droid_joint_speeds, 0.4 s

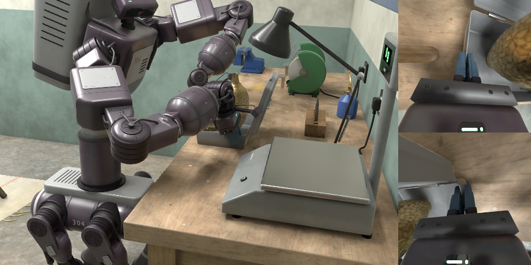R joints 56 58 -38 123 59 -85 67, 599 -173 916, 31 20 -93, -1 -98 -22, 6. L joints 119 44 -120 139 -157 81 144, 533 71 925, 76 -10 -64, -1 -99 14, 4. Torso joints 172. Camera 792 -1478 1416, -22 91 -34, 97 24 3

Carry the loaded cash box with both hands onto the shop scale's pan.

[0.15, 0.04, 0.08, 0.04, 0.17, -0.16, 0.06, 1.00, 0.22, 0.12, 0.07, 0.09, 0.24, -0.10, -0.09, 1.00, 0.000]
